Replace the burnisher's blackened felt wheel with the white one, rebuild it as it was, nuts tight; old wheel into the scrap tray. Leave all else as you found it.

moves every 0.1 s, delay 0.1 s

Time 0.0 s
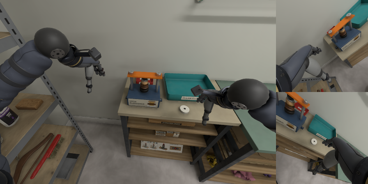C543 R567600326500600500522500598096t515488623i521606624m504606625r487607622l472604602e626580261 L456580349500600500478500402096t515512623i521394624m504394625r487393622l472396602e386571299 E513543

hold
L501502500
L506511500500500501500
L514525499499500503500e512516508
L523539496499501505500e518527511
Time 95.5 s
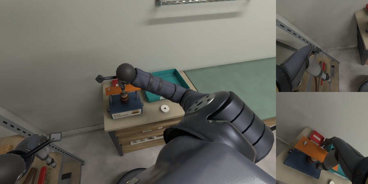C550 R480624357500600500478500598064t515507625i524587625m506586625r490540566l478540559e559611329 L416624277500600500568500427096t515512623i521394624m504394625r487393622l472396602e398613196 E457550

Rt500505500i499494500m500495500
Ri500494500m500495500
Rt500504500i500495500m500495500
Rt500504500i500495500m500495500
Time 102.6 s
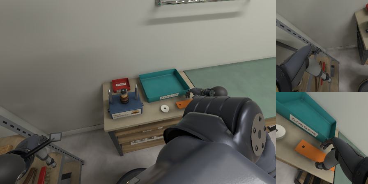C550 R587661364500600500477500597048t515516624i524578626m506579625r490540566l478539559e599611262 L416624277500600500568500427096t515512623i521394624m504394625r487393622l472396602e398613196 E457550

R466470497500504500500t500503500i500497500m500497500
R458467497500505500500t501518497i499488498m500489498r500500499l501500499
R455467498500505500500t500501500i500497500m500498500r501500500l501500500
R454469498500506500500t501512498i500493499m500493499r500500499
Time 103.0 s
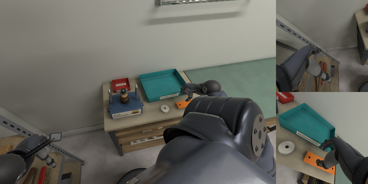C550 R570647363500600500484500599030t516527623i523572625m506572624r490540565l479539559e596614264 L416624277500600500568500427096t515512623i521394624m504394625r487393622l472396602e398613196 E457550

R454470497499507500500t499492501i501504501m500503501r500500501
R453470497499508500500
R452471498500508500500
R451473498500508500500i500501500
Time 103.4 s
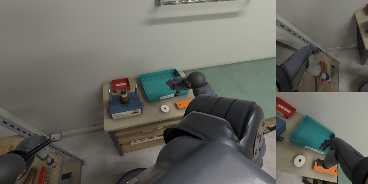C550 R549634361500600500496500600040t515520624i524575626m506575625r490540566l479539559e591619276 L416624277500600500568500427096t515512623i521394624m504394625r487393622l472396602e398613196 E457550

R451474497499508501500
R451474497499508501500
R452476497500508500500
R461481497500507500500
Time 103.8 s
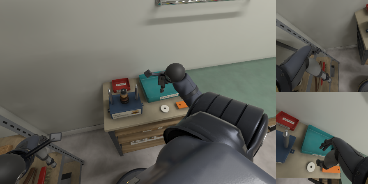C550 R531624360500600500507500600041t515519624i524575625m506575625r490540566l479539559e583621292 L416624277500600500568500427096t515512623i521394624m504394625r487393622l472396602e398613196 E457550

R471486498500504500500e483494536
R475489499500503501500e509471543
R477490499499503501500e524447553
R478492498499503500500e518441552
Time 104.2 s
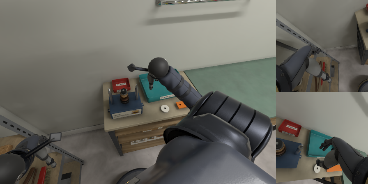C550 R517618360500600501514499599041t515519624i524575625m506575625r490540566l479539559e578616311 L416624277500600500568500427096t515512623i521394624m504394625r487393622l472396602e398613196 E457550

R477493498499503500500e504448546
R476493498499503501500e493454540
R475492498499503501500e487458535
R476492498499503501500e482463530
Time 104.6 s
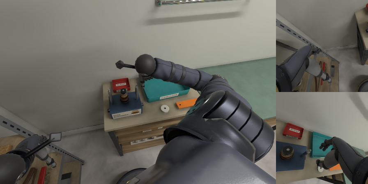C550 R506614358500600501520499598041t515519624i524575625m506575625r490540566l479539559e578589336 L416624277500600500568500427096t515512623i521394624m504394625r487393622l472396602e398613196 E457550

R475494498499503501500e477466527
R473497498499503500500e473470525
R471497498500503500500e470473522
R470499498500502500500e467481517
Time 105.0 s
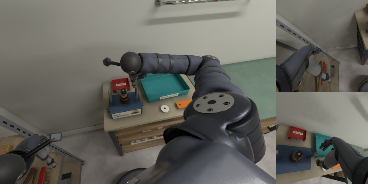C551 R494612358500600500525500597041t515519624i524575625m506575625r490540566l479539559e566576347 L416624277500600500568500427096t515512623i521394624m504394625r487393622l472396602e398613196 E457550

R466507498500502500500e463493513
R465518497500502501500e464497510
R476528498e476499505
R489533499500501500500e489504501
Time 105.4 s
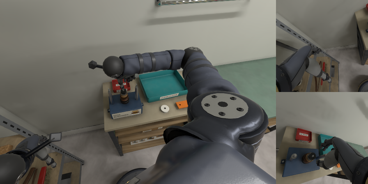C550 R481620357500600500528500596041t515519624i524575625m506575625r490540566l479539559e553573351 L416624277500600500568500427096t515512623i521394624m504394625r487393622l472396602e399613196 E457550

R497527500e496507499
R500517500
R501508500
R500502499
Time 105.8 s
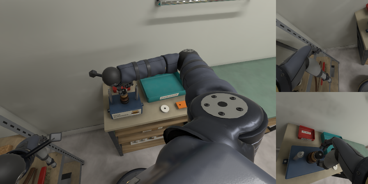C550 R480628357500600500528500596041t515519624i524575625m506575625r490540566l479539559e551576351 L416624277500600500568500427096t515512623i521394624m504394625r487393622l472396602e398613196 E457550

hold
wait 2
Rt500505500i500495500m500495500
hold
R500499500i500495500
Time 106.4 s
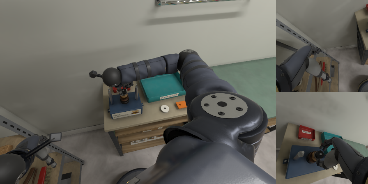C550 R480628357500600500528500596040t515519624i524574625m506574625r490540566l479539559e551576351 L416624277500600500568500427096t515512623i521394624m504394625r487393622l472396602e398613196 E457550

Rt500504500i500495500m500495500
Ri500495500m500495500
Rt500501500i500495500
Rt500498500i500494500m500495500
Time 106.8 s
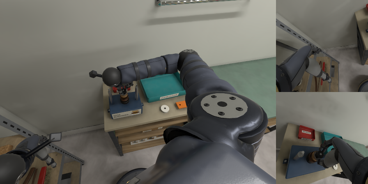C550 R480628357500600500528500596028t515524624i524567626m506568625r490540566l479539559e551576351 L416624277500600500568500427096t515512623i521394624m504394625r488393622l472396602e398613196 E457550

Rt501505499i499497499m500498499
Rt502515497i499494498m500495498r500500497l500500498
Rt502524494i498491497m500492497
R500500500500497500500t502524493i498490497m500491497r500500497l501500497
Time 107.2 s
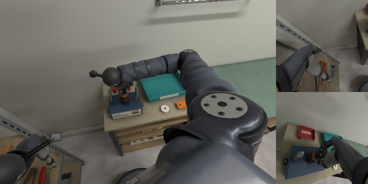C551 R480628357500600500528500596025t515525624i524565625m506565625r490540565l479539558e551576351 L416624277500600500568500427096t515512623i521394624m504394625r487393622l472396602e398613195 E457550

R500500500500488500500t503523493i498488496m500490496r500500497
R500500500500478500500t503520495i499489497m499491497r500500497l501500498
R500500501500474500500t501517495i499490497m500493497r500500497l500500498
R499500501500474501500t499519494i499488497m500493497r500500497l500500498
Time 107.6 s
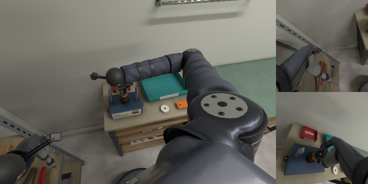C550 R480628357500600500506500600023t518526624i524566625m506564625r490540561l479540556e558573350 L416624277500600500568500427096t515512623i521394624m504394625r487393622l472396602e398613196 E457550

R499500500500474501500t496522493i498488496m500493497l500500498
R499500500500473500500t494523492i498487496m500492497r500501497l500501498
R499500500500473500500t493522493l500501498
R499500500500474500500t492522493i499487496m501493497e522486494
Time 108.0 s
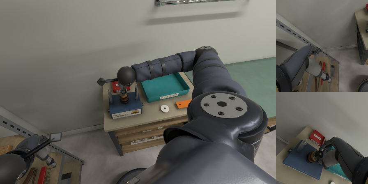C550 R480628357500600500472500596022t521527624i523566625m505563624r490540559l479540553e567571348 L416624277500600500568500427096t515512623i521394624m504394625r487393622l472396602e398613196 E457550

R499500500500474500500
R499500500500476501500t491522492r499501499l500501499
R500500501500485501500t496522493i498488497
hold
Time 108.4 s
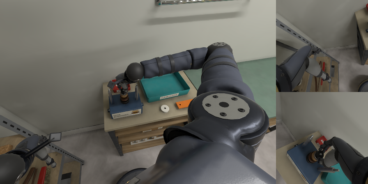C550 R480628357500600500436499577023t513526624i524564625m506565625r490541557l478541552e576565345 L416624277500600500568500427096t515512623i521394624m504394625r487393622l472396602e398613196 E457550

Rt502522493i498490497m500490496r500502499
hold
Rt501516496i499493498m500493498r500501500
Rt500505499i500498499m500498499r500499500
Rt500499500i500501500m500501500
R501500501t499498500i499502500m500502500r500499500
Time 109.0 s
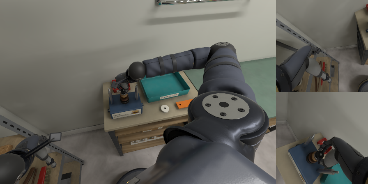C550 R480628357499600500434499575025t513525624i525565625m507566625r490542556l478542551e577565345 L416624277500600500568500427096t515512623i521394624m504394625r487393622l472396602e398613196 E457550

Rt499497500i499503500m500503500
Rt499496500i499505500m500505500r500500501l500500501
Rt501494500i500509500m500506500r500499502l500499501
Rt502497500i500507500m500505500r500499506l500498505
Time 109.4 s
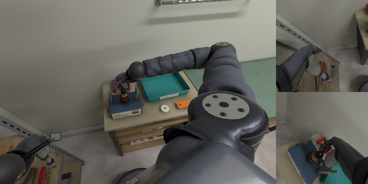C550 R480628357499600500435499576033t512522624i524569625m507570625r490542557l478541552e577565344 L416624277500600500568500427096t515512623i521394624m504394625r487393622l472396602e398613196 E457550

Ri500504500r500499505l500499503
Rt502500500
R504500500i500499500r500500502l501499503
R521500501r500500502
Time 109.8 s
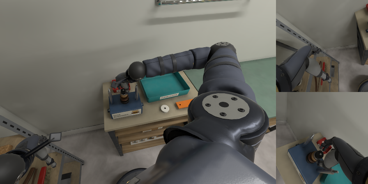C550 R480628357499600500435499576040t514519624i524575626m507574625r490540562l478540555e577565345 L416624277500600500568500427096t515512623i521394624m504394625r487393622l472396602e398613196 E457550

R528500497r500500502l501499503
R498499478r500500502
R463500467r500500502l500500502
R450500487i501487499
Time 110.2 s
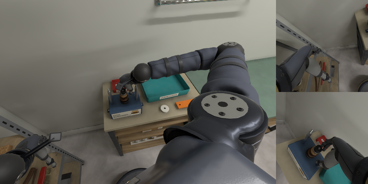C551 R483627353499600502436498577047t515519624i523585626m505578626r490540565l479539558e580564342 L416624277499600500568500427096t515512623i521394624m504394625r487393622l472396602e397613195 E457550

R463500516
R504498539i500499500
R541499539
R553500511500500500500t495501500
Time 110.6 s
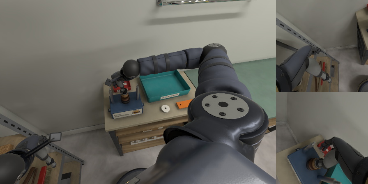C550 R479627362499600499434500575046t533513624i524573625m507574625r490540566l479539560e577566346 L417624277500600500568500427096t515512623i521394624m504394625r487393622l472396602e400613197 E457550

R541501484t483507500i500501500
R495501459t493505499e493502503
R457500460t498502500e458516521
R444499484t499500500i502496499e450515523
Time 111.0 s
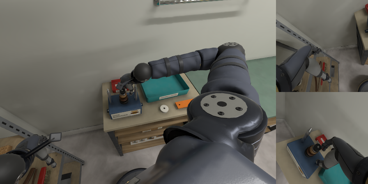C551 R483628353500600501436499577045t515519624i521585626m506575625r490540566l479539560e580564341 L416624276499600500568500427096t515512623i521394624m504394625r487393622l472396602e397613195 E457550

R461500513i501491499
R505498539i500498500
R543499540
R553500511
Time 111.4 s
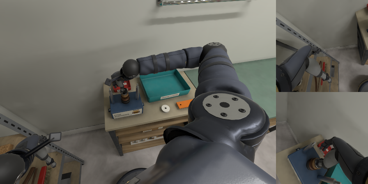C550 R476627361500600499434500575041t528518624i523573625m507574625r490540566l479539560e572567348 L417624277500600500568500427096t515512623i521394624m504394625r487393622l472396602e400613197 E457550

R540500484t483506500
R495501459t493505499 L500500502
R458500460t498502500e458515521
R444499484t499501500e450515523
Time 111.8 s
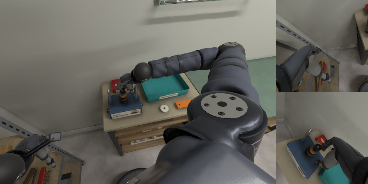C551 R483627353499600501436499577046t515519624i520585626m506575625r490540566l479539560e580564341 L416623277499600500568500427096t515512623i521394624m504394625r487393622l472396602e397613195 E457550

R461500513i502491499 L496501496
R505498539i501498500
R543499540i501500500
R553500512i500501500
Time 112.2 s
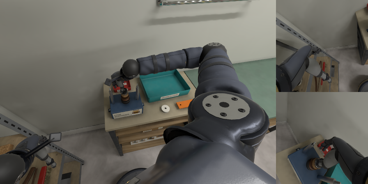C550 R479627362499600499434501575043t535515624i524573625m507574625r490540566l479539560e577566346 L416624277500600500568500427096t515512623i521394624m504394625r487393622l472396602e399613196 E457550

R541501484t483504501
R496502460t492504500 L501500503
R459500461t498501500e459517520
R445499484i501494500e450515523 L495501498
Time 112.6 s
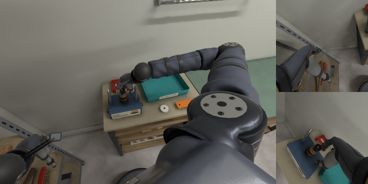C551 R483627353499600501436499577046t515519625i521586626m506575625r490540566l479539560e580564341 L416624277499600500568500427096t515512623i521394624m504394625r487393622l472396602e397613195 E457550

R461500513i501491500e467505514
R505498539i500498500
R543499540
R553500512 L505499502
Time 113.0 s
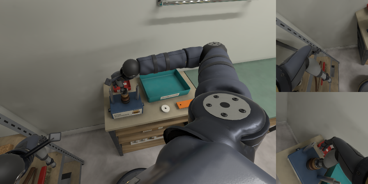C550 R479627362500600499434501575046t531512624i524573625m507574625r490540566l479539560e577565346 L416624277500600500568500427096t515512623i521394624m504394625r487393622l472396602e399613196 E457550

R539500484t487507500
R494501459t495504499 L500501502
R458500460t499501500 L497501499
R445500484
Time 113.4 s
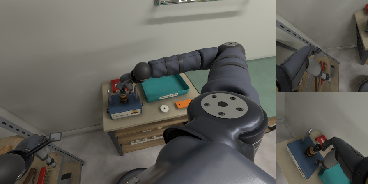C551 R480627352499600501436499577046t515520624i523581626m505581626r490540566l479539560e575566344 L416624276499600500568500427096t515512623i521394624m504394625r488393622l472396602e397613195 E457550

R462500514i501492499e468504514
R506497540i500499500
R543498540
R553500511
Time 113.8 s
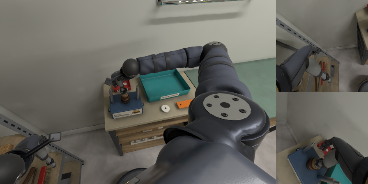C550 R477626361500600499434500575041t529518624i523574625m507574625r490540566l479539560e572566348 L417624277500600500568500427096t515512623i521394624m504394625r487393622l472396602e400613197 E457550

R540501484t483506500
R495502459t493505499 L501500502
R458500460t498502500 L497501500
R444499484
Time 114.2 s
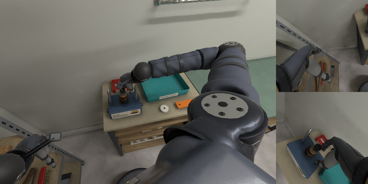C551 R480626352499600501436499577047t514520624i522582626m505581626r490540566l479539560e575566343 L416623276499600500568500427096t515512623i521394624m504394625r487393622l472396602e397613195 E457550

R461500514t501500500i502490499e467504514 L496501496
R505498539i501498500 L500499496
R543498540
R553500512i500501500
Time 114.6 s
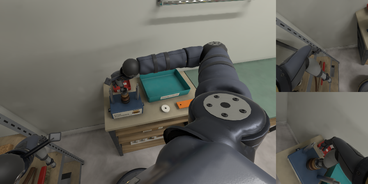C550 R479626362499600499434501575044t534515624i524574625m507574625r490540566l479539560e577565346 L416624277500600500568500427096t515512623i521394624m504394625r487393622l472396602e399613197 E457550

R541500484t483504501
R495501460t492505500 L501500503
R459500461t498501500
R445500484i501494500
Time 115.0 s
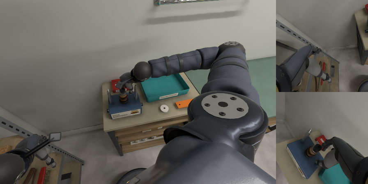C551 R483626353499600501436499577046t515519625i522585626m506575625r490540566l479539560e580563341 L416623277499600500568500427096t515512623i521394624m504394625r488393622l472396602e397613195 E457550

R462500515i501492500m501492499e468507513 L496501496
R506498540i500498500e507489498
R543499540
R553500511
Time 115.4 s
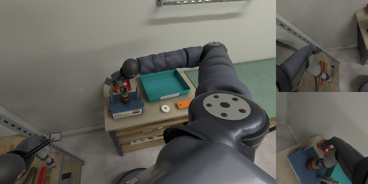C550 R479626362499600499434500575044t533514624i524573625m506574625r490540566l479539560e576565346 L416624277500600500568500427096t515512623i521394624m504394625r487393622l472396602e399613196 E457550

R541503483t483505500i500501500
R494502460t494504499
R458500461t499502500
R446500484t499501500i501494499
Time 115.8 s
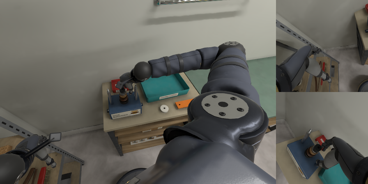C551 R479626351499600501436499577047t515519624i523580626m505582626r490540566l479539560e575566344 L416624276499600500568500427096t515512623i521394624m504394625r488393622l472396602e397613195 E457550

R464501516i501493499
R507498541
R543499540i501500500
R552500511t495500500
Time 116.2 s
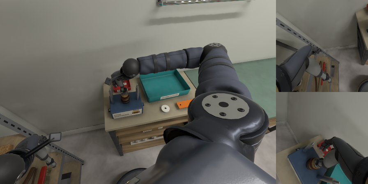C550 R479626362499600499434500575044t533514624i524574625m506574625r490540566l479539560e577566346 L416624277500600500568500427096t515512623i521394624m504394625r487393622l472396602e399613196 E457550

R540502484t483505500
R494502460t494504499e492501504
R458500460t499501500
R446499484i501494500
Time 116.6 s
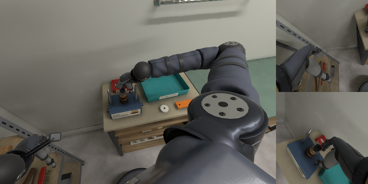C551 R482626353499600501436498577046t515519624i522585626m506576626r490540566l479539560e580563341 L416624276499600500568500427096t515512623i521394624m504394625r488393622l472396602e397613195 E457550

R465501516i500493500
R507499541i500498500
R538499540i501500500
R530500509
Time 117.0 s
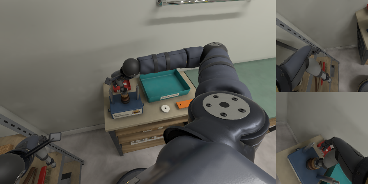C550 R478625362499600499434500575046t532513624i524573625m506574625r490540566l479539560e576565346 L416624277500600500568500427096t515512623i521394624m504394625r487393622l472396602e399613196 E457550

R510502485t484507500
R495503481t494507499
Rt498502500
Rt499500500
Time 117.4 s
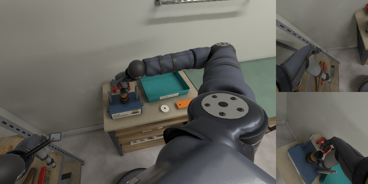C551 R480626357500600500435500576039t514520624i524574625m506574625r490540566l479539560e577566344 L416624277500600500568500427096t515512623i521394624m504394625r487393622l472396602e399613195 E457550

hold
hold
hold
R499500500
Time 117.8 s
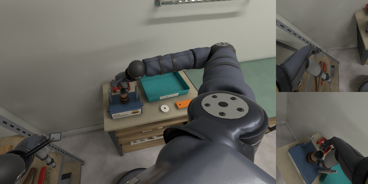C550 R480626357500600500435500576039t515519624i524574625m506574625r490540566l479539560e576566344 L416624277500600500568500427096t515512623i521394624m504394625r487393622l472396602e398613196 E457550

hold
hold
Rt500501500i500499500
Rt500505500i500495500m500495500
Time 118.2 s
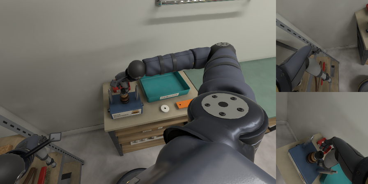C550 R480626357500600500435500576039t515519624i524574625m506574625r490540566l479539560e577566345 L416624277500600500568500427096t515512623i521394624m504394625r487393622l472396602e398613196 E457550

hold
R499501500t500505500i500495500m500495500
Rt500504500i500495500m500495500
Rt500499500i500495500m500495500
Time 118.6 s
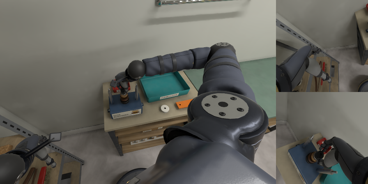C550 R480626357500600500435500576029t515524624i524568625m506568625r490540566l479539560e576566345 L416624277500600500568500427096t515512623i521394624m504394625r487393622l472396602e398613196 E457550

Ri500495500m500495500
R500500500t500502500i499499500m500499500
Rt501511498i499498499m500498499r500500499l500500499
Rt502518496i499495498m500496498r500500497l501500497
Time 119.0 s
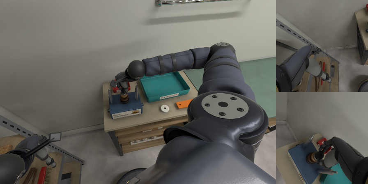C551 R480626357500600500435500576027t515523625i524565626m506565625r490540566l479539560e576566344 L416624277500600500568500427096t515512623i521394624m504394625r487393622l472396602e398613196 E457550

Rt502519495i499492498m500493497
R500499500500493500500i499492498r500500497
R500498500500481500500i499491498m500492497r500500497l501501497
R500497500500473500500t501517496
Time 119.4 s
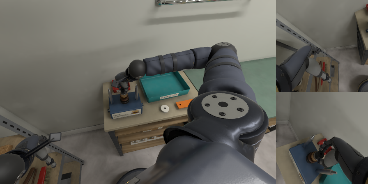C550 R480626357500600500429500570024t515526624i524566625m506565625r490540562l479539557e577565344 L416624277500600500568500427096t515512623i521394624m504394625r487393622l472396602e398613196 E457550

R500497500500472500500r500500497
R500495500500479501500r500500497l500500498
R500492500
R500492500500498500500r500501497l500500498
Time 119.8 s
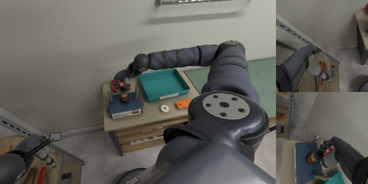C551 R480624357499600500409500541024t515526624i524565626m507565625r490540559l479540553e582562342 L416624277500600500568500427096t515512623i521394624m504394625r487393622l472396602e398613196 E457550

R500493500
R500495500
Rr499501499l500501499
hold
